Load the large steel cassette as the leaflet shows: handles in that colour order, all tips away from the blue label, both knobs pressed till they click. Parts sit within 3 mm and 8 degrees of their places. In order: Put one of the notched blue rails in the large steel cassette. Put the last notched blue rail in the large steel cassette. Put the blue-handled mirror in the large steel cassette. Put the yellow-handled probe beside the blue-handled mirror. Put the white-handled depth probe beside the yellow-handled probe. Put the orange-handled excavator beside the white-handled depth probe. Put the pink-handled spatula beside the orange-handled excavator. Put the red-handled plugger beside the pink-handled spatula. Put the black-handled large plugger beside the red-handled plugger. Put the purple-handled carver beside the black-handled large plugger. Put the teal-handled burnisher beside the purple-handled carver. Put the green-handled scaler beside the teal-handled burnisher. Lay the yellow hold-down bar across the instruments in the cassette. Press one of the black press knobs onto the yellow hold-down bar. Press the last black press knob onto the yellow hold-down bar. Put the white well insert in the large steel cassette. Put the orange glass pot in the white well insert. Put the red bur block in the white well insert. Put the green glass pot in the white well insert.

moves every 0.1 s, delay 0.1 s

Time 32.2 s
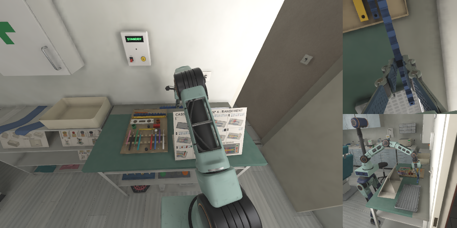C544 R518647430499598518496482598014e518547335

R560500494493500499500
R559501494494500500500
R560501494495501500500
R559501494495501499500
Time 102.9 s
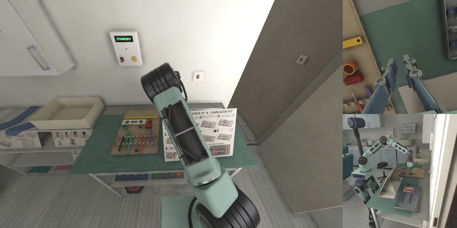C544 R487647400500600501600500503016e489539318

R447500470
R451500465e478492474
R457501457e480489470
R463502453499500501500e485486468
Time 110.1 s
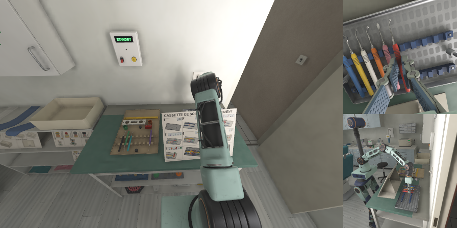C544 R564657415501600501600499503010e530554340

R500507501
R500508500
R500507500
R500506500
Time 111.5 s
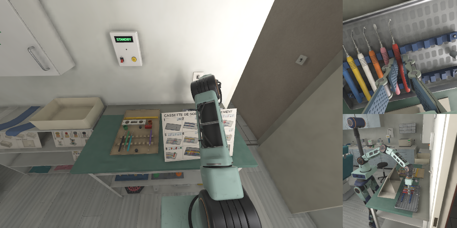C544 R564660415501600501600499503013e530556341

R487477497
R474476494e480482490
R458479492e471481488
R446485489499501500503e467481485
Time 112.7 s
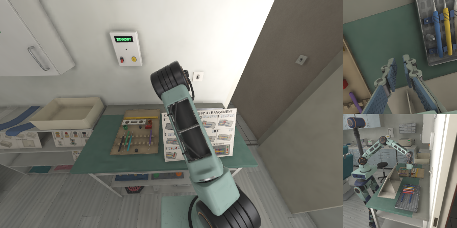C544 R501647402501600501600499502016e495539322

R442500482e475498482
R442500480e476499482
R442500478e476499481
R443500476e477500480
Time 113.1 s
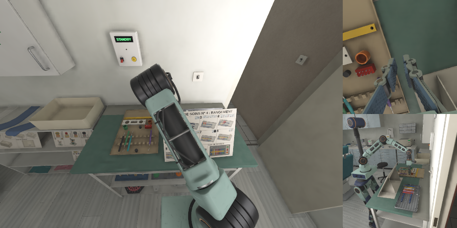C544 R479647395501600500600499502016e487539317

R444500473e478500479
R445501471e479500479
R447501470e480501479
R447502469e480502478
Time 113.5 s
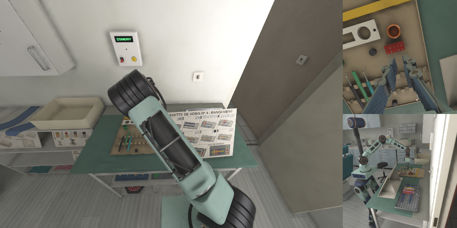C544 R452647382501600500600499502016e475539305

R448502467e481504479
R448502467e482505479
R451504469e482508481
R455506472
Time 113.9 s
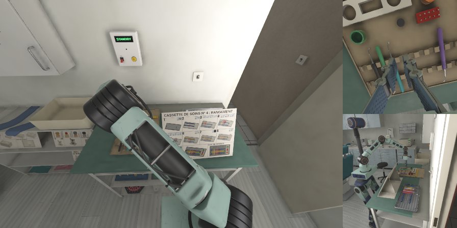C544 R429648368500600500600500502016e466542296

R462508476
R470509480
R482511488
R492513495
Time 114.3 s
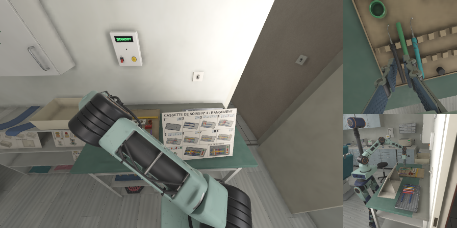C544 R416652360501600500600499502016e461546293

R497509499
hold
hold
hold
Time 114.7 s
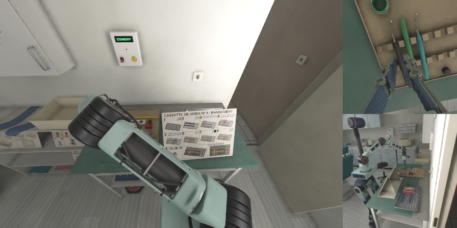C544 R415654359500600500600500502016e460547293

R500505500
R499510499
R499514499
R500515500
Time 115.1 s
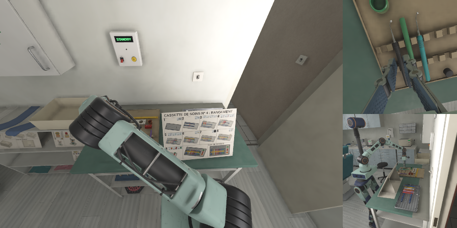C544 R415658359500600500600500502016e460549293

R500513500
R500509500
R500504500
hold
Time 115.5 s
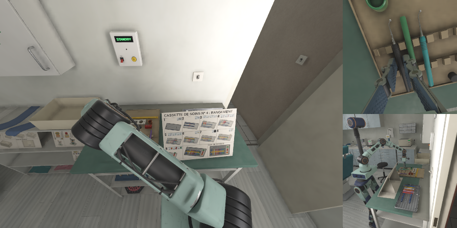C544 R415662359500600500600500502016e459551294

hold
R500500500500500500491
hold
hold
hold
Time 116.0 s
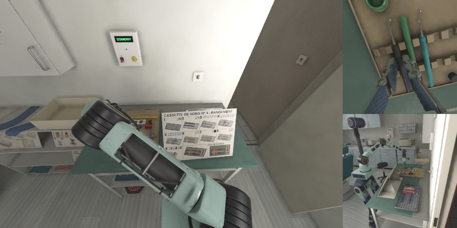C544 R415662359500600500600500502010e459551294

hold
R500500500500500500497
R500500500500500500497
R500500500500500500497
R500500500500500500497
R500500500500500500497
R500500500500500500497
R500500500500500500497
R500500500500500500497
R500500500500500500497
R500499500500500500497
R500492500500500500497
R502484501500500500497
R509477507500500500497
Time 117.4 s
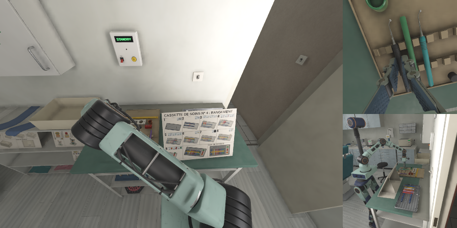C544 R415660359500600500600500502010e460549294

R519474513
R532477523
R542483531e516488513
R547490534
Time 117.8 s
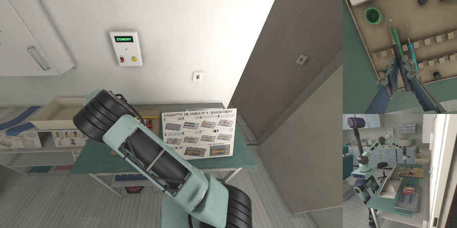C544 R423651365500600500600500503010e464544296

R548494534
R549497535
R550498534
R551499532
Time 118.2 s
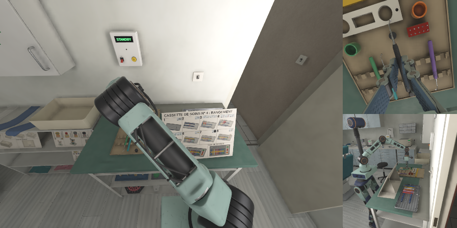C544 R447648381500600500600500502010e474541307

R553499530
R554499527e520499518
R555499525501500500500e520500517
R556500522e522499517
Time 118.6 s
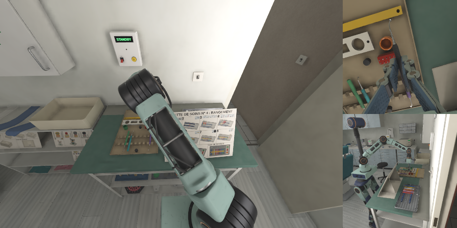C544 R470647394500600500600500503010e484540315

R557500520e523499517
R558500517e523500517
R558501515
R558501513
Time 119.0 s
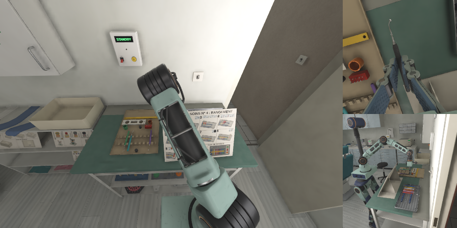C544 R492647401500600500600500503010e492540321

R559501512
R560501511
R560501511
R560501511e527508515
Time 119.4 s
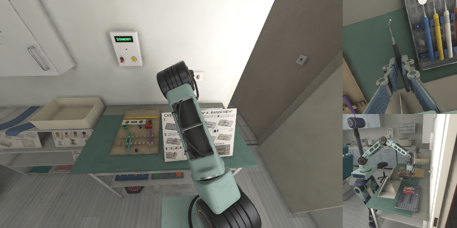C544 R521648407500600501600500503010e507541329

R559501511
R559502511
R558503511
R555505511
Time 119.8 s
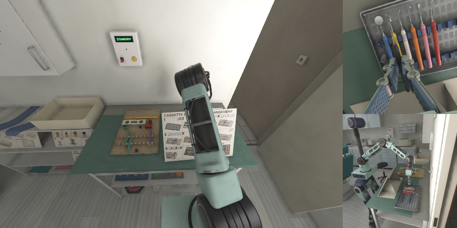C544 R547649411500600500600500503010e521546335

R550507510
R542510507
R531513505
R517515504
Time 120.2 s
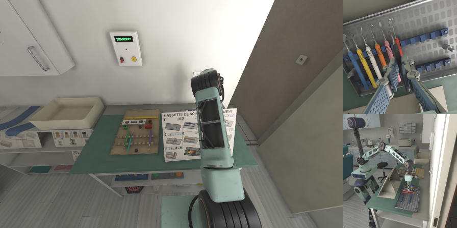C544 R567652415500600500600500503010e533553340

R507515502
hold
R500503500
R500500500
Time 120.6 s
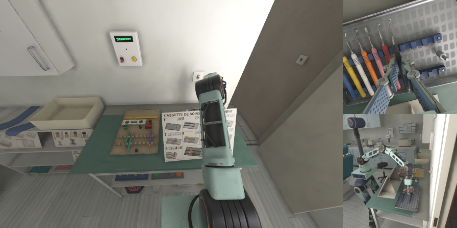C544 R570657416500600501600500503010e534556341

hold
hold
R500502500e497504502
R500506500
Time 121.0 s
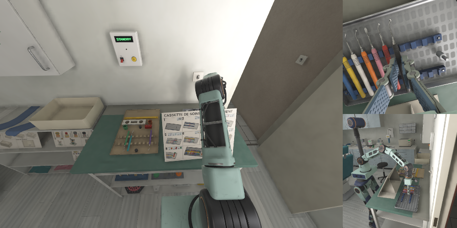C544 R570657416500600501600500502010e534556341

R500508500
R500507500
R500506500
R500506500500499500510
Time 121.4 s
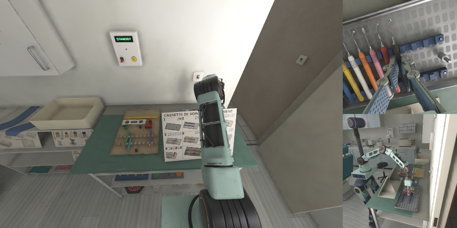C544 R570660416500600501600500503010e533558341

R500503500500499500503
hold
R499500500
hold
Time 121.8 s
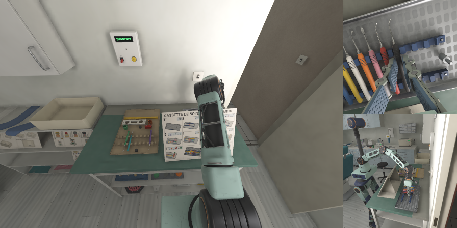C544 R570661416500600501600500503013e534558342

hold
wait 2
R500492500
R497483499
R486476496500497500500
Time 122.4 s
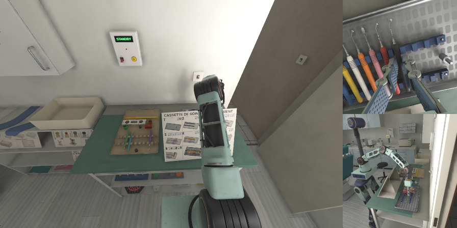C544 R570659416500600501600500503013e533556341

R472475493499492500500
R456479490499482500500
R447486488500473500503
R445492487500469500500
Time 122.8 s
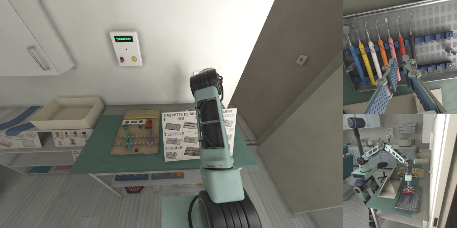C544 R559650413500600501598500517013e527548337

R447496488499467500500e476483486
R451498489499466500500e480488489
R453499489499466500500
R456499489499466500500
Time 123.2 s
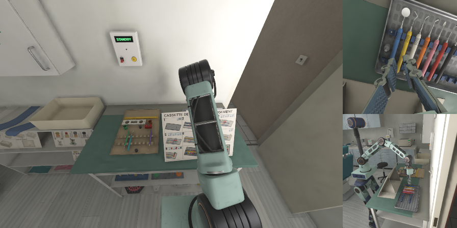C544 R536648408500600501579499561016e517540330

R459499491499466500500
R460499491499466501500
R460500491500466501500
R460500491500466500500
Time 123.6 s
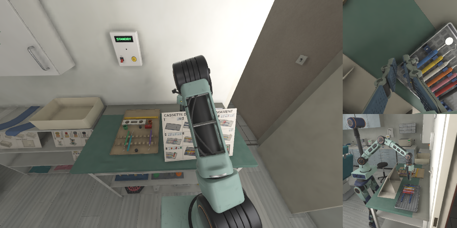C544 R515647403500600500532500595016e511535325

R460499491500466500500
R461499491499466500500e489498495
R461499491499466500500e489499495
R460500491500466500500e490499496
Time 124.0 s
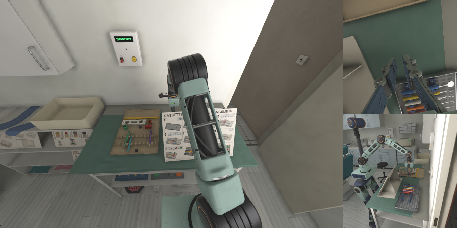C544 R498647399501600500481500598016e507534323

R460500491500466501500e491500496
R460499489500466501500
R459499488500466500500
R458499485500466500500
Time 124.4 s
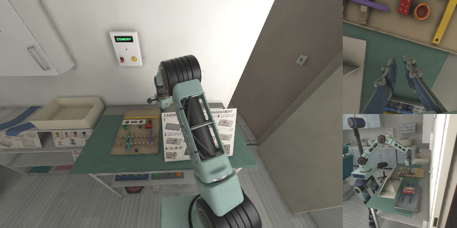C544 R480647395500600500435500576016e502534321

R458501482499466500500
R460501474499466500500
R465501465500467500500
R481502456500470501500
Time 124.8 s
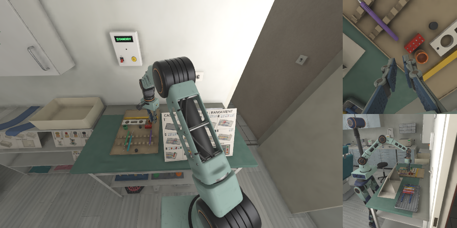C544 R464647387501600500408501540016e499533319

R498504450500473501500
R509508455500480501500
R510512464499488500500e504487487
R506515480499495500500
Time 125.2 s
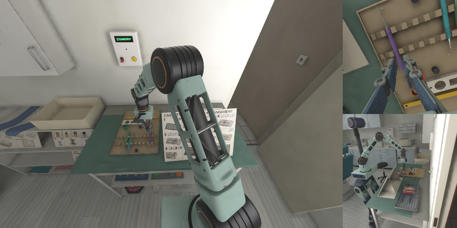C544 R461650366500600501400500499016e502523310

R502515492
R501510497
hold
R500500500
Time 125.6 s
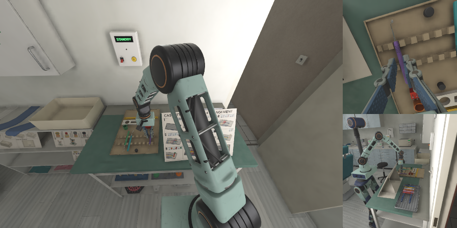C544 R462655362500600501400500497016e501524310

hold
hold
R500504500
R500509500
R500513501
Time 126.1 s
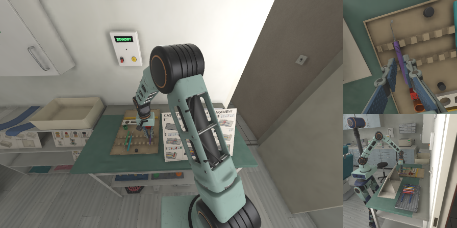C544 R462655362500600500400500497016e501525311

R499514501
R499512500500500501500
R500509500
R501504500
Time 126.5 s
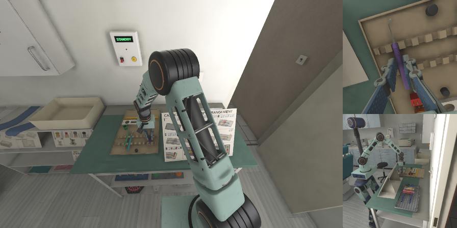C544 R462661362499600500400499497016e500528314

hold
R500500500
R500500500500500500491
hold
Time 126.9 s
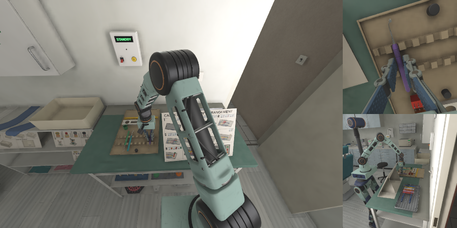C544 R462662362499600500400499497014e500528314

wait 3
R500500500500500500497
R500500500500500500497
R500500500500500500497
R500500500500500500497
R500500500500500500497
R500500500500500500497
R500500500500500500497
R500500500500500500497
R500500500500500500497
R500499500500500500497
R500492500500500500497
R499482502500500500497
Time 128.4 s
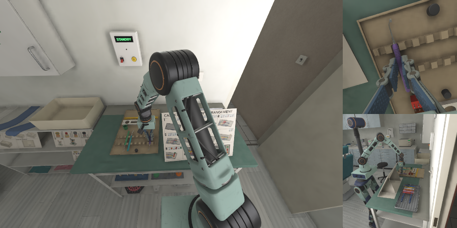C544 R462662362499600500400499497010e500528314

R497473510500503500497
R495468521500508500497
R492475538500518499500
R492485552500526500500e487522517
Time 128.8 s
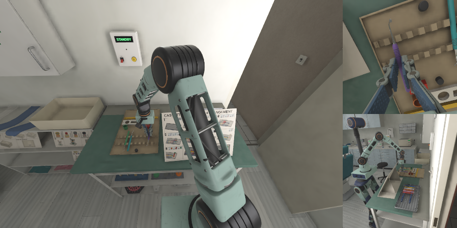C544 R461650369499600500400499506010e501527313

R507494552499531500500
R527498545500534500500
R541499533501534500500
R545500524501534500500
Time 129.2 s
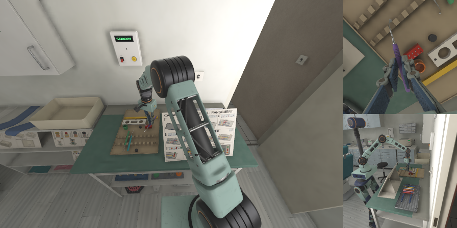C544 R467647389500600499414500551010e501534321

R545500517501535500500
R545500513501535500500
R544500511500534499500
R543500510500534499500
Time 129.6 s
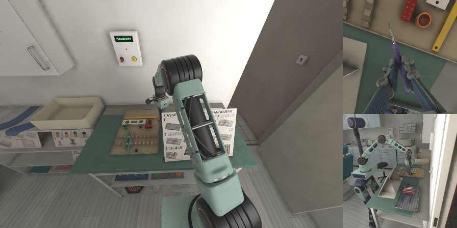C544 R487647397499600500450499587010e506533322

R543501510500534499500e506501504
R543501509500534499500e506502504
R542501509500534499500e508503505
R542501509500534500500e509504506
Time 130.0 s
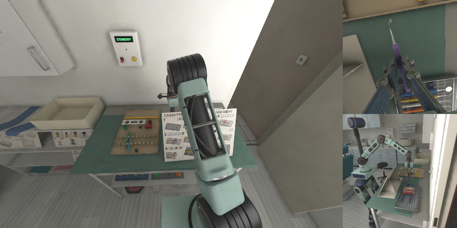C544 R505648401500600500499500600010e510534324

R543500509500535500500
R544500510500535500500
R544500510501534499500
R544501510500533499500
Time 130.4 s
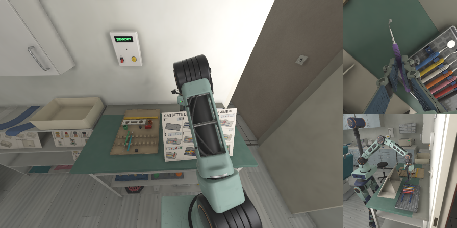C544 R524648405499600500550500587010e515536328

R547501510500534499500
R550501511501535500500
R552502511501534500500
R555502513501533500500e520521516
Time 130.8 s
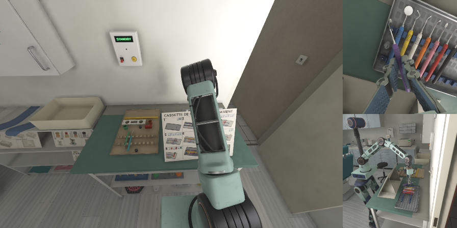C544 R542648408500600500583500556010e520540331

R556505513500530500500
R554507512500527500500
R545510510501519499500
R535513507501511499500
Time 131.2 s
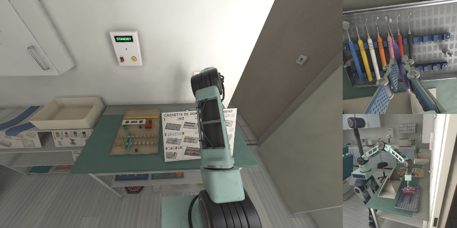C544 R569650414500600500600500510010e533553339

R520515505
R509515502
R502509501
hold
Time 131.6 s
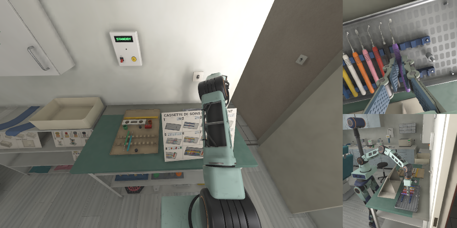C544 R576657416500600501600500504010e537558341

R499500500500501500500
hold
hold
R501503500
